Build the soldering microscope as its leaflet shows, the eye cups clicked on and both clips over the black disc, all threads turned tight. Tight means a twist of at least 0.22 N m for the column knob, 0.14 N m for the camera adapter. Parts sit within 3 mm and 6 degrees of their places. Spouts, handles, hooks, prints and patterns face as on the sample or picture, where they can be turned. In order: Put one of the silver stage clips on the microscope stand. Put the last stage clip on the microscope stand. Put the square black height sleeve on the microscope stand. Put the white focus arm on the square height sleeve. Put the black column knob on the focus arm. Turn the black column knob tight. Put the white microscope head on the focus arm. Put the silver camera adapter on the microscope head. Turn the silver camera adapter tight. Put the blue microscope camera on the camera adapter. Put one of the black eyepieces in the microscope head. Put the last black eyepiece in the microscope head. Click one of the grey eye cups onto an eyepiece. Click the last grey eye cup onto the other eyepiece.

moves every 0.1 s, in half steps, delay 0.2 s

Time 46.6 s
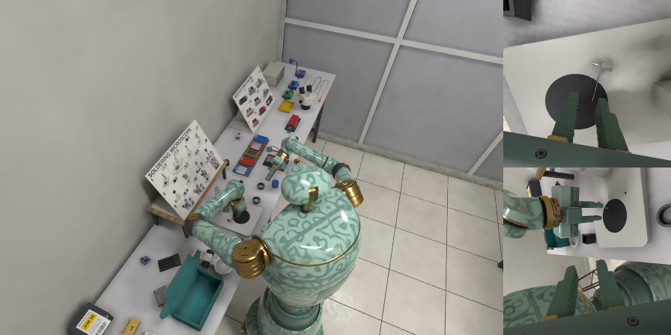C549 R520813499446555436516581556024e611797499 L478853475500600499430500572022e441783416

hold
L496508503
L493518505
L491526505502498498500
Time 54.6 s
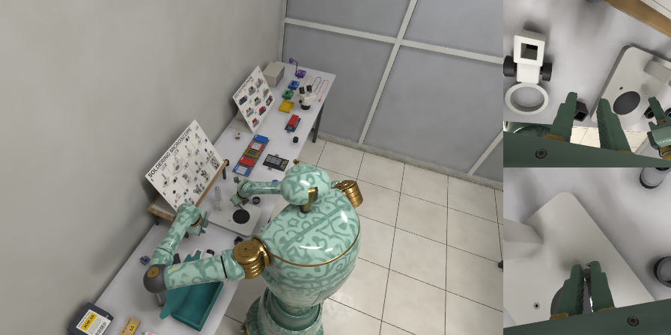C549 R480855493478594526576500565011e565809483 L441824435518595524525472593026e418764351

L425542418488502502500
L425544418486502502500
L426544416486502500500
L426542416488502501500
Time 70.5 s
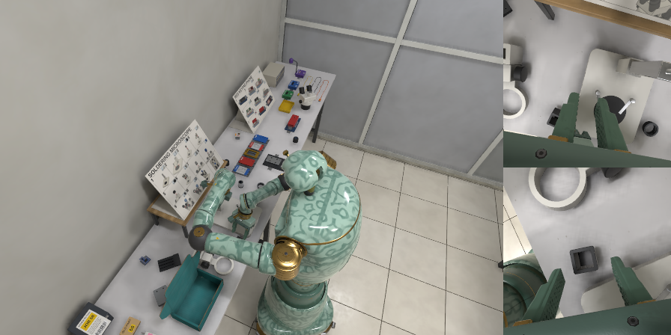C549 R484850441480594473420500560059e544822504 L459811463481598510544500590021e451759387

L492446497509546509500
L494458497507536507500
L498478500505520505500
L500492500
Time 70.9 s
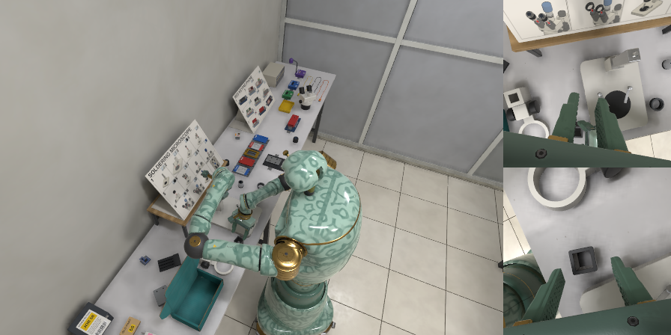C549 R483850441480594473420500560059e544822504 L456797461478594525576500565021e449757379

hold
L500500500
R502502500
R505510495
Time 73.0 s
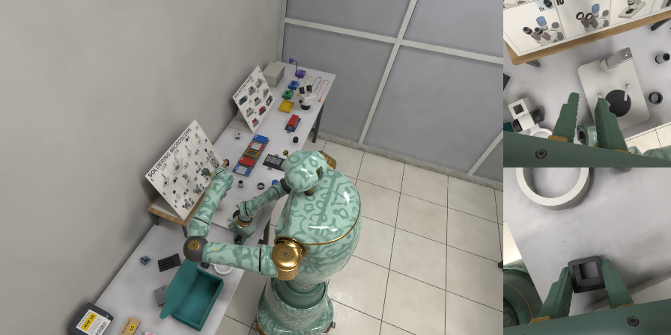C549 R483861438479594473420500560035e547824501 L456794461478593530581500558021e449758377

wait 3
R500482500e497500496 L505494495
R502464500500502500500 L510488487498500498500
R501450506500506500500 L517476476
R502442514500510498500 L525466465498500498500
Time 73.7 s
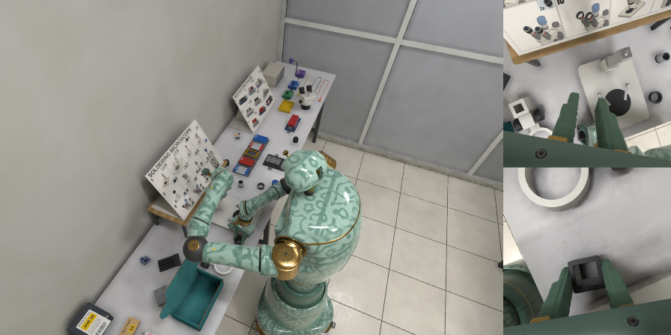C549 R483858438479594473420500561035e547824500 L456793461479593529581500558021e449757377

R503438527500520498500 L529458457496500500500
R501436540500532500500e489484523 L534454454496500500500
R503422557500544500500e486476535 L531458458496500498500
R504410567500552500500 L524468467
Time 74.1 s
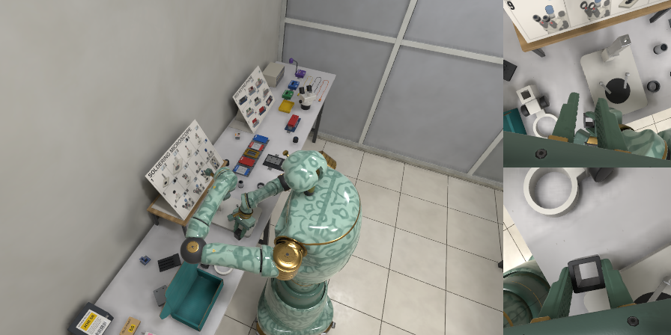C549 R483845443476594475428500570035e543822503 L462785453479594528581500558021e448750372

R503406571500554500500 L512482481
R501406573500554498500
R493410574500556498500
R483418572500556500500
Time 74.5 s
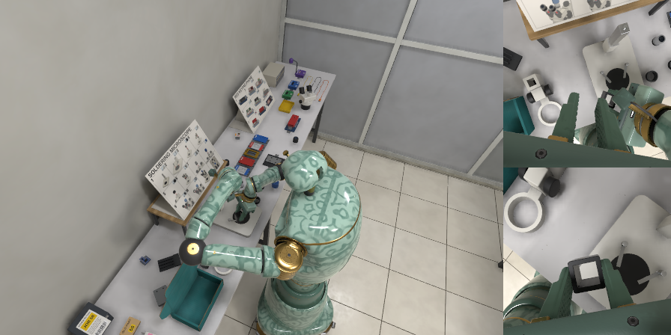C549 R484826457468594486460500592035e538813514 L466780447481594527581500558021e449743368

R463432574500556500500e472410545
R443446574500556500500e475428525
R429460568500552500500e475446509
R424470563500550500500e474458499
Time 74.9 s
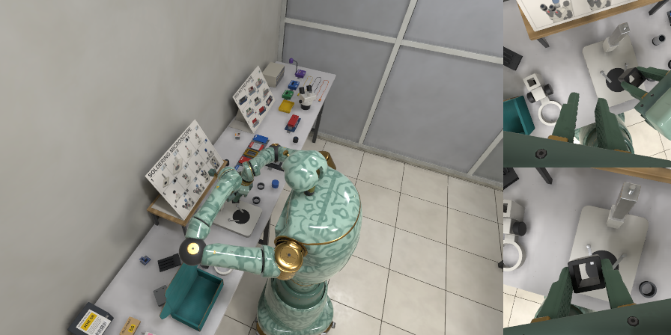C549 R477810473465594500501500600035e530791528 L466780447481594527581500558021e449743368

R431478552500542502500
R447484538502530502500
R471492521502516502500
R491498505
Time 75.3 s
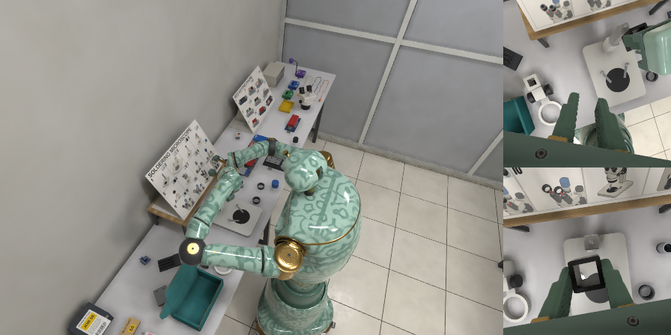C549 R462804486468594512535500594035e525782529 L466780447481594527581500558021e449743368

hold
R502498498500500500500
hold
hold
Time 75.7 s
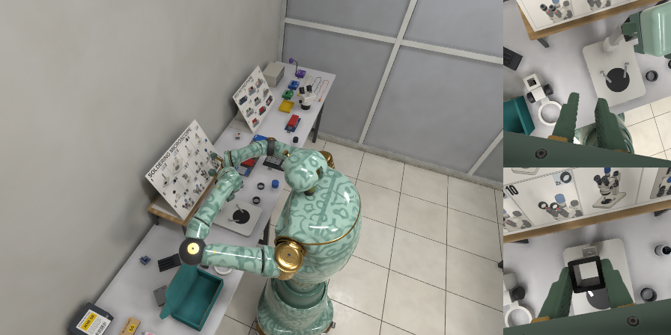C549 R460803488468594514539500592035e523780528 L466780447481594527581500558021e449743368

R500500500
hold
L502498498
L502496498
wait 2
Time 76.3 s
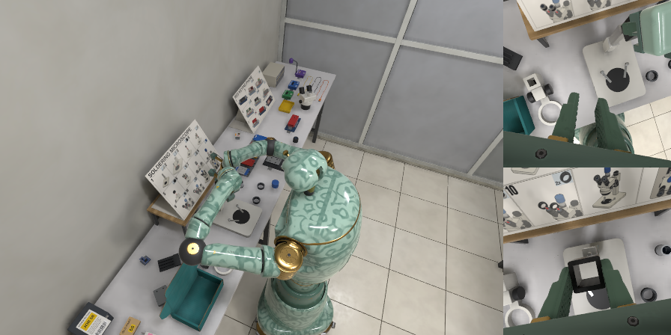C549 R460803488468594514539500592035e523780528 L466779447481594527581500558021e449743367

hold
R498504502
R493512505500502500500
R487522508
R482526512500502500500
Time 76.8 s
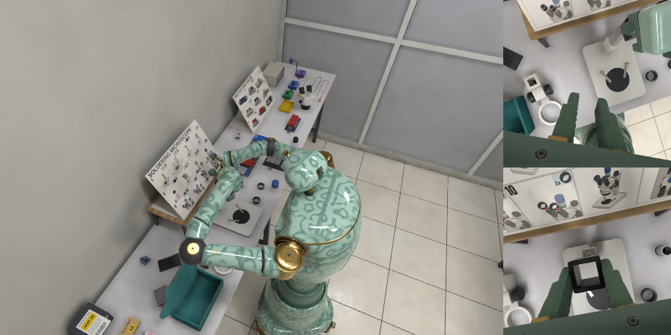C549 R459804488468594514540500592035e523781528 L466779447481594527581500558021e449743367

R487522510
R493516505500502500500
R498512502
R500512500e503518492
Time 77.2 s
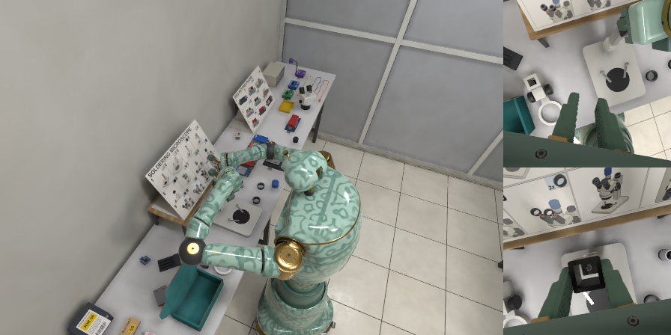C549 R456809490469594514541500591035e524785526 L466779447481594527581500558021e449743367

R500512500
R500510500
R502506500
hold
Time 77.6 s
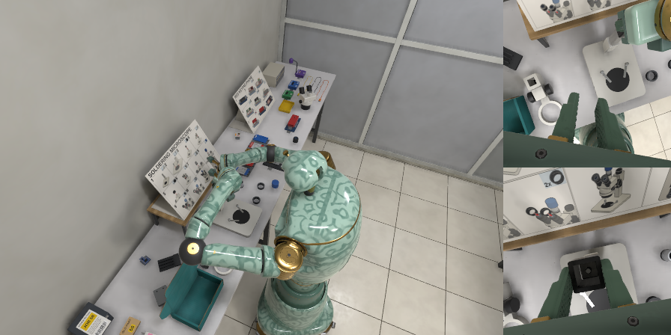C549 R456812490469594514541500591035e524788524 L466779447481594527581500558021e449743367

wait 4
R500498498
hold
hold
R502510498
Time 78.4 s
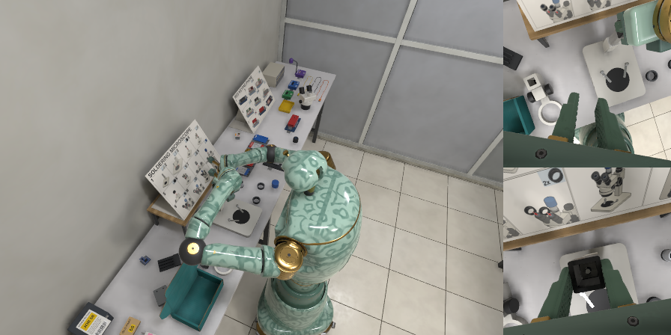C549 R456813490469594514541500591035e525789524 L466779447481594527581500558021e449743367

R502524498
R500542500
R500556500
R502564498
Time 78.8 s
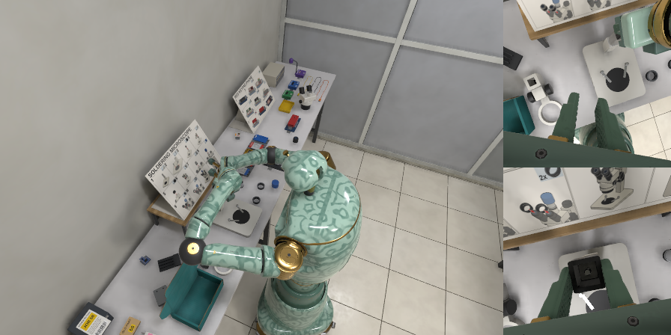C549 R456817490469594514541500591035e525791524 L466779447481594527581500558021e449743367

R502562498
R500554500
R500544500
R502530498
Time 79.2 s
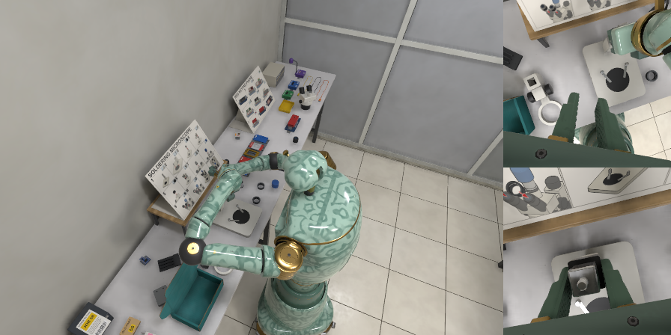C549 R456830490469594514541500591035e530799521 L466779447481594527581500558021e449743367

R502516498
R500508500
hold
hold
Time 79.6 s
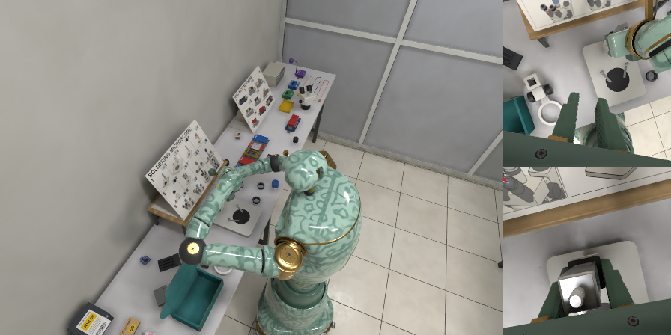C549 R456836490469594515541500591035e532803520 L466779447481594527581500558021e449743367

hold
R500500500
R500498500500500502515e502506496
hold
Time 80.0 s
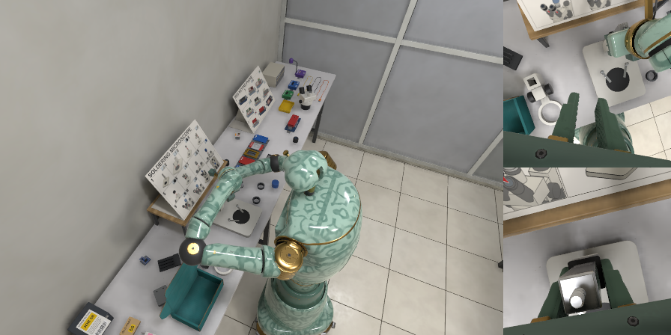C549 R456836490469594515541499591035e532803520 L466779447481594527581500558021e449743367

hold
hold
R502496498
R504484499
R508472497
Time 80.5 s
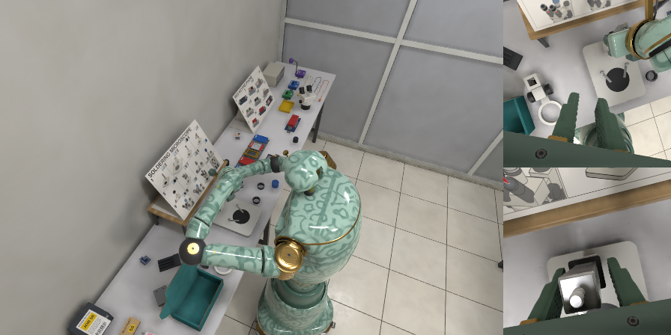C549 R456836490468594515541500591050e532803520 L466779447481594527581500558021e449743367

R517468490499502496500
R526470483497506494518
R540480473494512487500
R547492463490516483500
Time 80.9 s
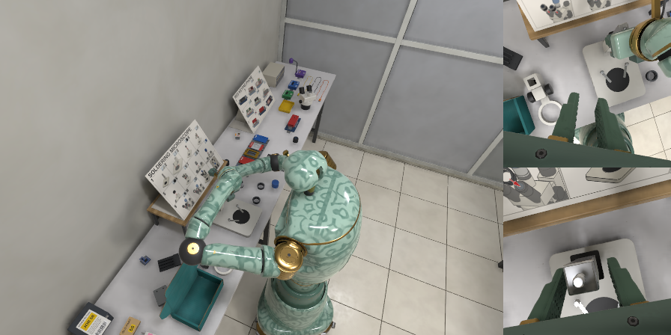C549 R458831489469594514542500591050e531801521 L466779447481594527581500558021e449743367

R538496456488518480500
R522492452487520478500
R492486451485522476500
R464484449485522478500
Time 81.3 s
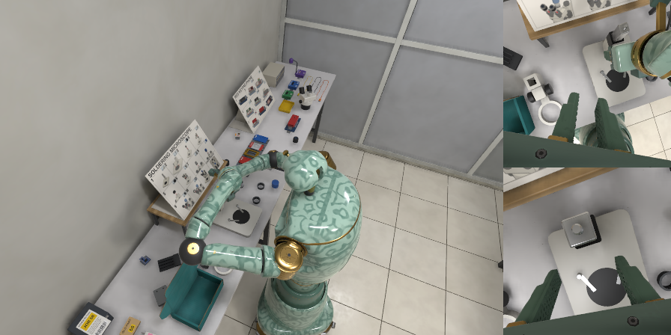C549 R466828482481598511551501586068e528796522 L466779447481594527581500558021e449743367

R446482447483524478500e439470440
R440480448480524479500
R443480455482520484500
R456484464487514488500
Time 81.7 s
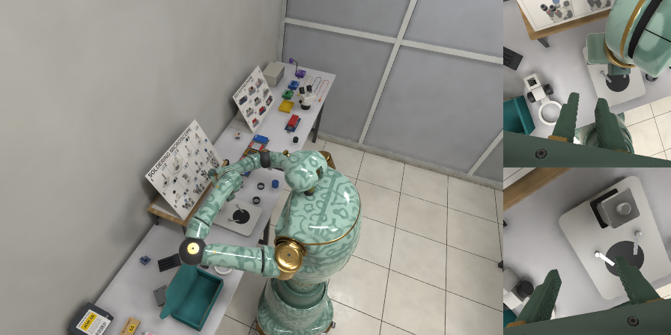C549 R460825471500600501566500575068e515788513 L466779447481594527581500558021e449743367

R476492479493508495500
R493496493
hold
hold
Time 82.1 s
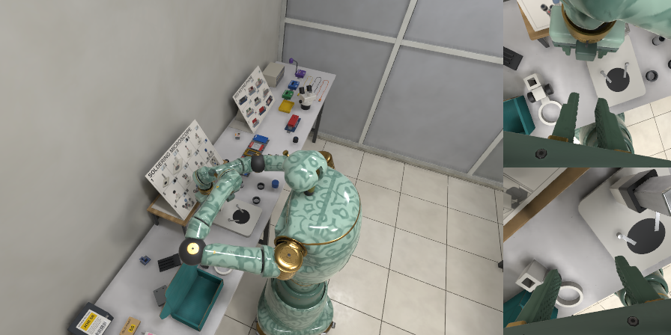C549 R450822463510599490574499567068e507783502 L466779447481594527581500558021e449743368

R500500500500500500500
hold
B501499504
B502496513
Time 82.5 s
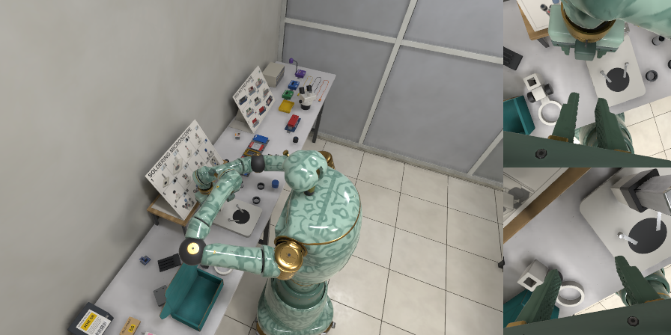C549 R450822463509599490574500567068e507783502 L466779447481594527581500558021e449743367

B505492527
B508489541
B510486553
B511483561
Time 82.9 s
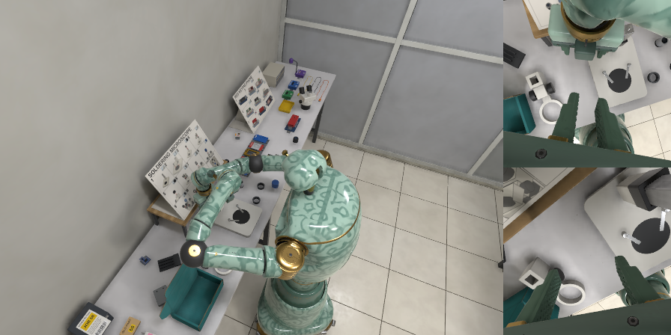C549 R448822460510599491571500570068e503783502 L465779445480594526579500562021e451743365

B513481568
B514480572
B514481572
B513482567
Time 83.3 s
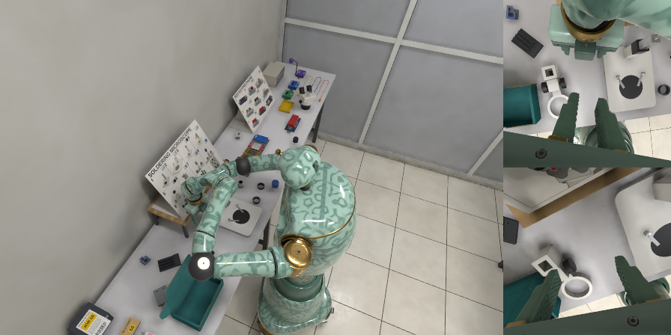C549 R440822446511599492557500582068e486783497 L459779435475594522566500575021e459743353

B512483562
B511485555
B508488542
B505492529
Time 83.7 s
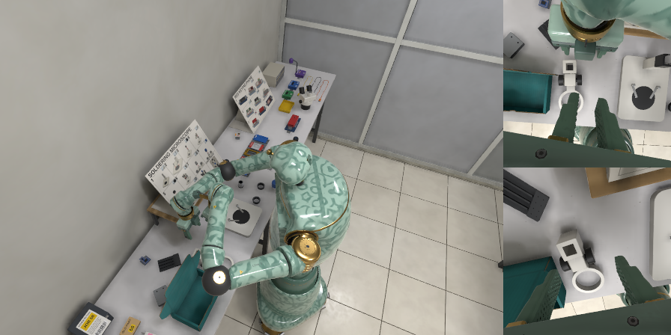C549 R433822429513599495539500592068e468783489 L454779421471594516549500587021e472743342

B503496515
hold
hold
hold
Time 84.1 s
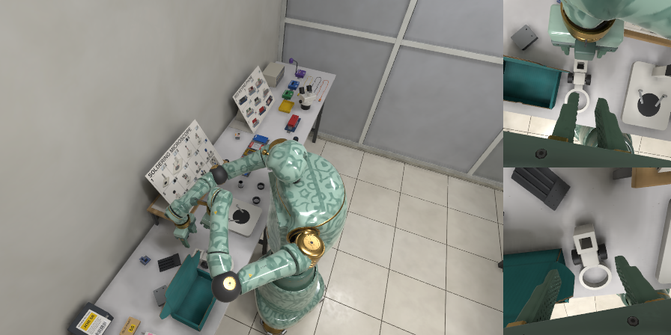C549 R431822421513599496530500595068e460783484 L453779415470594513541500591021e478743338

hold
R502500500
R500508500
R500520500
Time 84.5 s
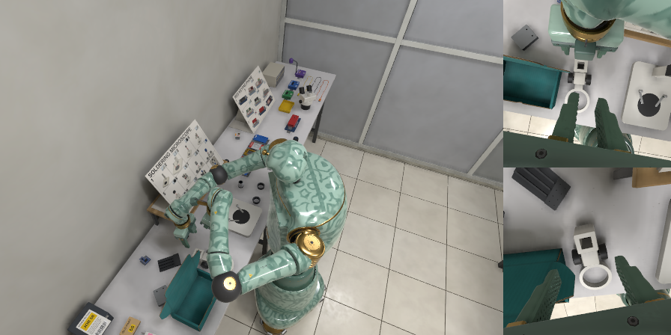C549 R431822421513599496530500595068e460783484 L453779415470594513541500591021e478743338

R500540498
R498558498
R498572498
R498578498
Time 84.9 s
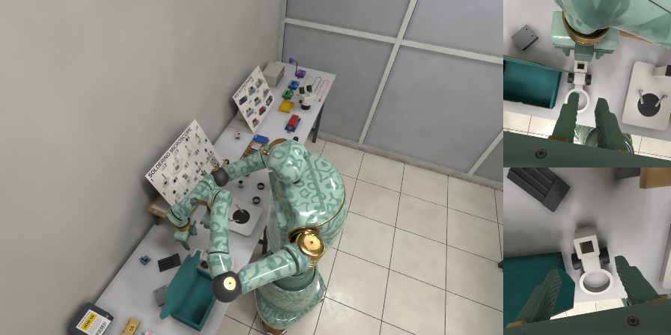C549 R431829421513599496530500595068e461786483 L453779415470594513541500591021e478743338

R498570498
R498554500
R500528500
hold
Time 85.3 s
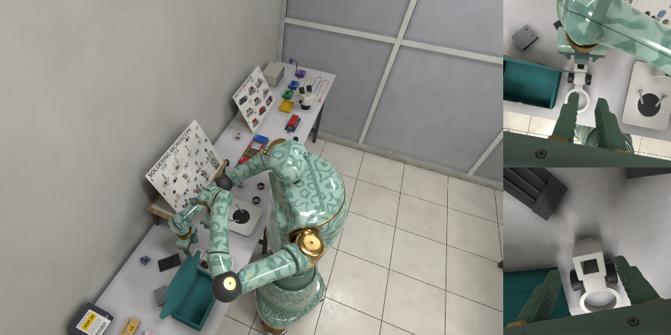C549 R430845420513599496530499595068e466794480 L453779415470594513541500591021e478743338

hold
R500498500500502500500
hold
R502500500
R506508501498502500500
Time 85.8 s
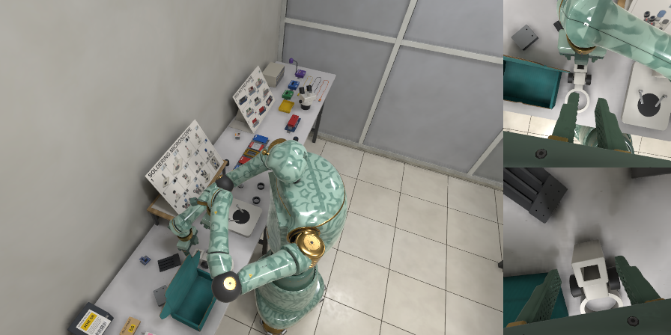C549 R430847420513599496530500595068e467796480 L453779415470594513541500591021e478743338

R508518499
R510526497
R513534496
R517544494
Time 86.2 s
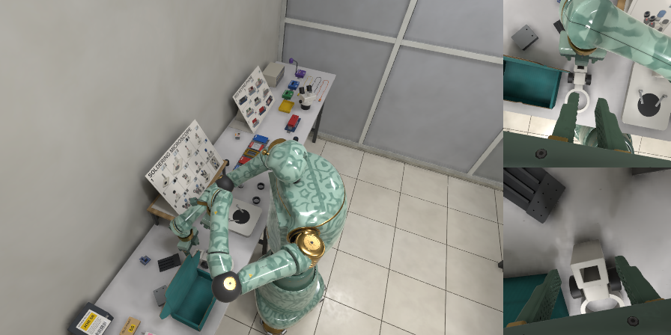C549 R431849420513599495531500595068e467797481 L453779415470594513541500591021e478743338

R519550494
R517544496
R515536496
R508518497
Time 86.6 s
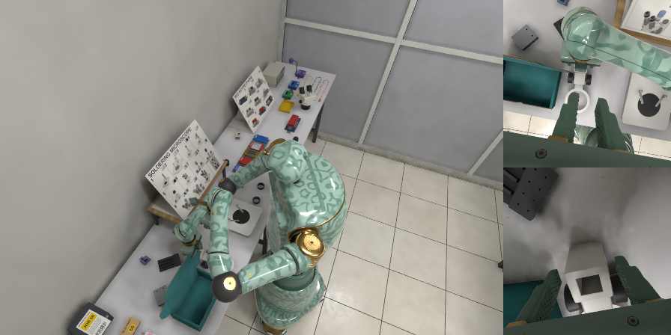C549 R434858419513599495531500595068e471801479 L453779415470594513541500591021e478743338

hold
R500500500
R500500500500502500460
R500498500500502500460
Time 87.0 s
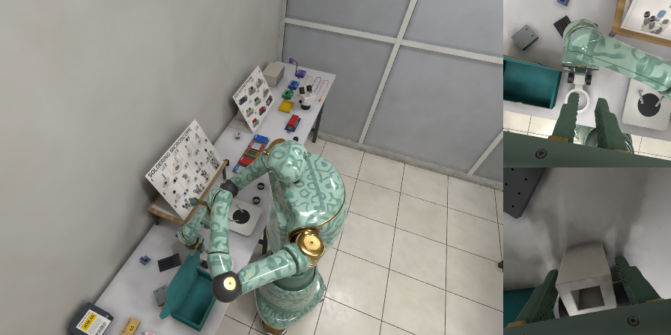C549 R436863419513599495531500595068e472803479 L453779415470594513541500591021e478743338

R500498500500500500460
R500498498500500500490
R502498498500500502490
R502498500498500502490
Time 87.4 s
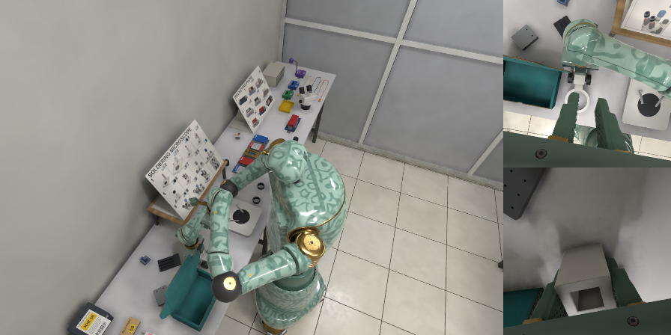C549 R436864419514599496532500595046e472803479 L453779415470594513541500591021e478743338

hold
R500498500500500500500
hold
hold
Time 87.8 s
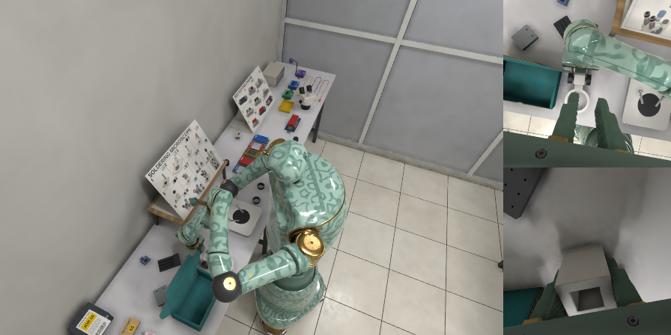C549 R436864419513599495532501595046e472803479 L453779415470594513541500591021e478743338

hold
R501490504 L511500495
R503480508 L521500491
R508464515 L540500483498500498500
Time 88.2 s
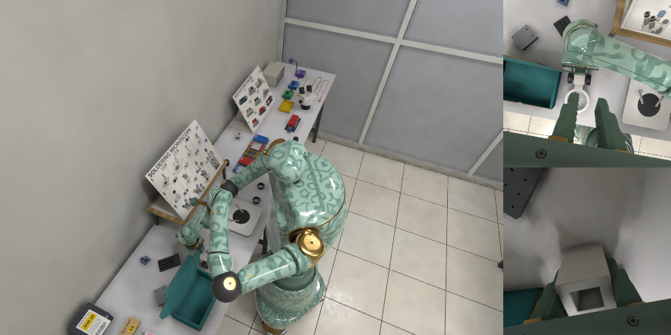C549 R436864419513599496532500595046e472803479 L453779415470594513541500591021e478743338

R510446519 L555500477499500496500
R510438519 L553500476499498496500
R508436517 L545500479499498496500
R510434513 L526500487
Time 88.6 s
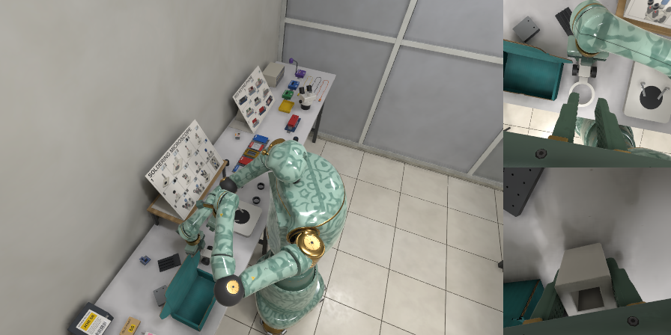C549 R437857422512599495532501595046e471803484 L460779412471595513541500591021e481741334

R512430516
R521432523500502498500
R532436534 L502500502
R544438550500502498500
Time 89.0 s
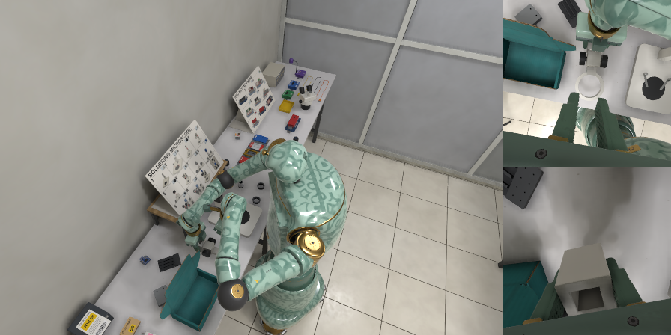C549 R439843425512599495532501595046e467798491 L466779409472595512540500592021e483739331

R555440561500504498500
R558442566500506498500e498470580
R556440569500506496500e500464579
R547438574500506496500e502452583
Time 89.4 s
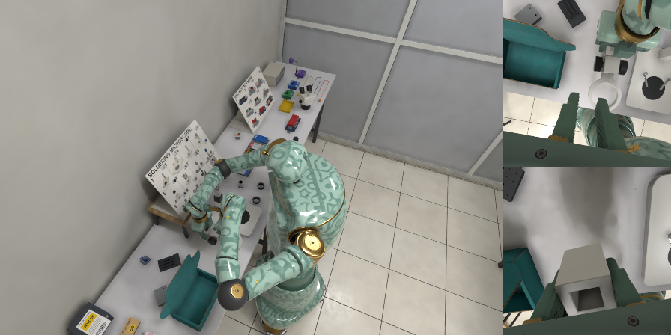C549 R448830435511599495534501594046e464792505 L466780409473595512540500592021e483739331

R537436579500506498500
R528434584500508498500
R519436587500508498500
R516450587500506498500
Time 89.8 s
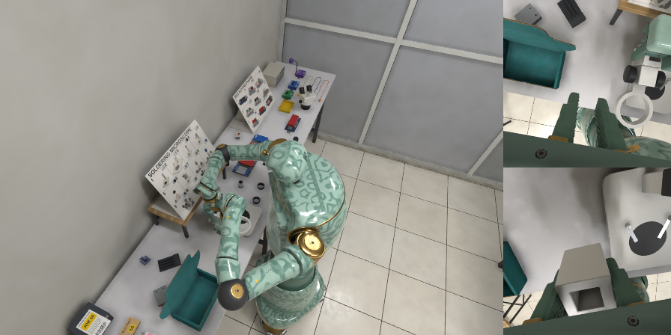C549 R458818451511599494538501593046e465783523 L466780409473595512540500592021e483739331

R513464588500504498500
R514480584
R512490580500502498500e556494565
R510496568
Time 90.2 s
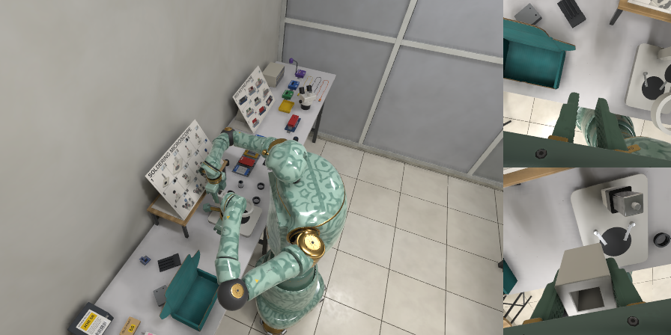C549 R461807471511599494541501591046e473773541 L466780409473595512540500592021e483739331

R508498551
R503498529
hold
hold
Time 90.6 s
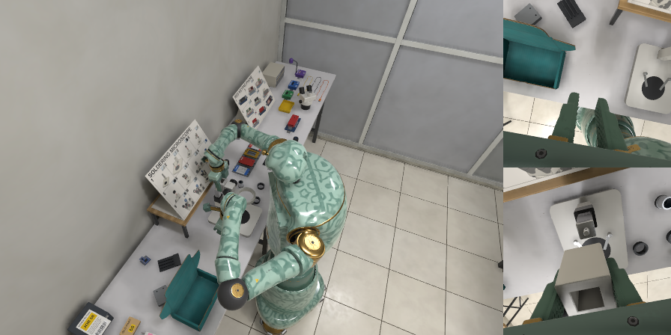C549 R463807486511599494542501591046e484772553 L466780409473595512540500592021e483739331

hold
R496500503
R489504507499500496500
R479512509
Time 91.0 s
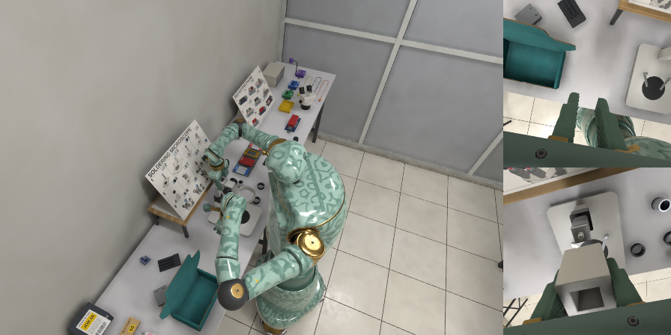C549 R463807487511599494542501591046e485771554 L466780409473595512540500592021e483739331

R472518513500498498500
R476516511
R485510506
R494508501
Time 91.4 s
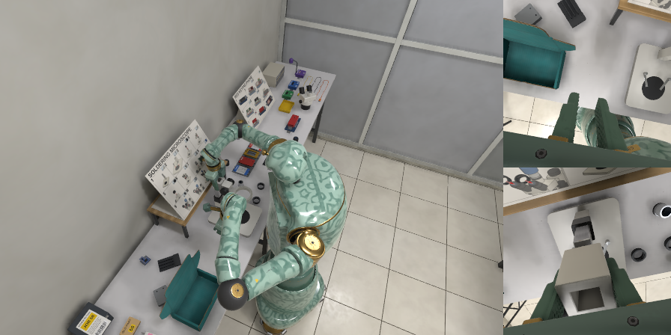C549 R459810489513599494542500591046e485774554 L466780409473595512540500592021e483739331

R500508500
R502510500
R502508500
R502502500
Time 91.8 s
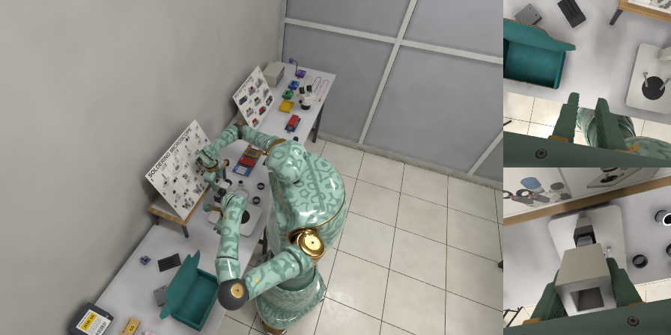C549 R457813490512599494541500591046e485776554 L466780409473595512540500592021e483739331

hold
hold
hold
R500502498
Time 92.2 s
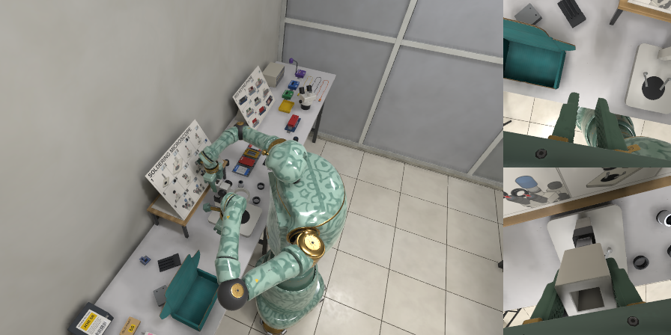C549 R457815490512599494541500591046e486777554 L466780409473595512540500592021e483739331

R500510498
R500522500
R502530500
R500534500
R500532500
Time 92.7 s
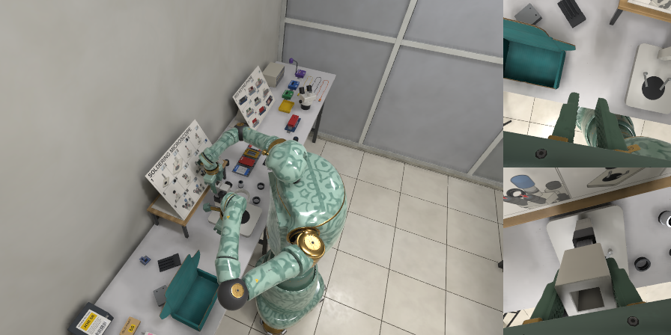C549 R457818490512599494541500591046e486778553 L466780409473595512540500592021e483739331

R500528500
R500522500
R500514500
R500508500
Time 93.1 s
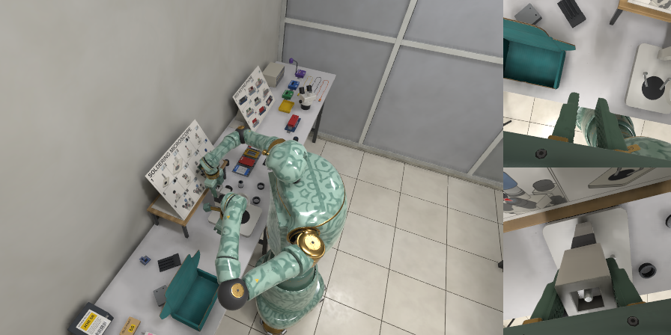C549 R457826490512599495541500591046e488783553 L466780409473595512540500592021e483739331

R500502500
hold
hold
R500496500
